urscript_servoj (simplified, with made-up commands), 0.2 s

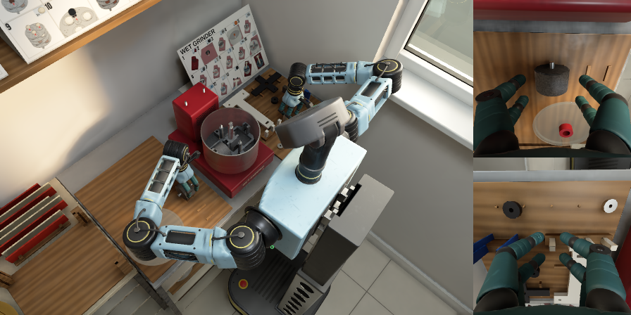R joints 70 98 -89 122 82 -73 -60, 336 -416 93, 0 0 -100, 9 100 0, 22, tips 19 -19 132, 19 19 131, -19 19 131, -19 -19 131. L joints 77 37 -90 103 -102 85 -118, 448 110 95, 0 0 -100, -100 8 0, 77, tips 19 47 131, 19 -46 131, -19 -46 131, -19 46 131. Torso joints 755. Base. Camera -90 482 1311, 32 -41 -85, -78 -63 1
right: servoj([1.2274, 1.7128, -1.5523, 2.1294, 1.4339, -1.2754, -1.0434])
right: rq_move(204)
right: set_thumb([0.019, -0.019, 0.132])
right: set_index([0.019, 0.019, 0.131])
right: set_middle([-0.019, 0.019, 0.131])
right: set_ring([-0.019, -0.019, 0.131])
left: servoj([1.3383, 0.6393, -1.5636, 1.7936, -1.7827, 1.4855, -2.0605])
left: rq_move(80)
left: set_thumb([0.019, 0.047, 0.131])
left: set_index([0.019, -0.046, 0.131])
left: set_middle([-0.019, -0.046, 0.131])
left: set_ring([-0.019, 0.046, 0.131])
set_torso([0.755])
set_base([0.000, 0.000, 0.0000])

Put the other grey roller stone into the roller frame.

left: servoj([1.3266, 0.6349, -1.5719, 1.7869, -1.7954, 1.4719, -2.0598])
left: rq_move(79)
left: set_thumb([0.019, 0.046, 0.131])
set_base([0.000, 0.000, 0.0001])
